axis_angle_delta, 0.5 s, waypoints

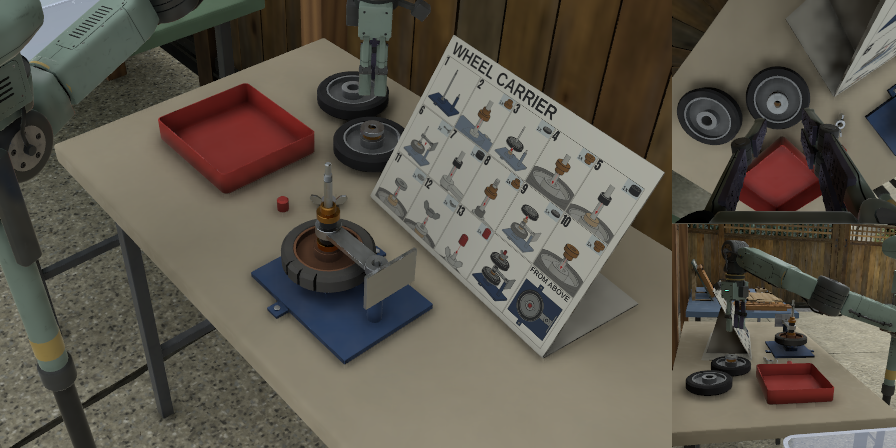R 704 -354 165, -1 0 -100, -90 -44 1, 42. Base. Camera -391 -926 915, 65 38 -66, 51 -86 0

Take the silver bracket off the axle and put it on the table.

position: -9.1 -4.2 6.0; rotation: 0.11 0.02 -0.99 13.2
base: -0.1 0.0 0.0
